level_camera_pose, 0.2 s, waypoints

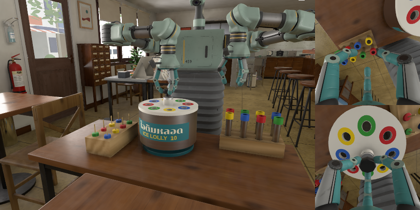R 42 161 856, 0 100 0, -25 0 97, 35, tips 0 -25 146, 22 12 146, -22 14 146. L 307 120 825, 0 100 0, -97 0 25, 56, tips 0 36 146, 31 -18 147, -31 -18 146. Base. Camera 1129, 0 25 97, 100 1 0
R511540464500600500475500597035t500500500i500500500m500500500 L577530456500600500403500525056t500500500i500500500m500500500 B500500500

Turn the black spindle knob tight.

R511540464500600500572500569021t500517493i477487487m522485487 B501501499
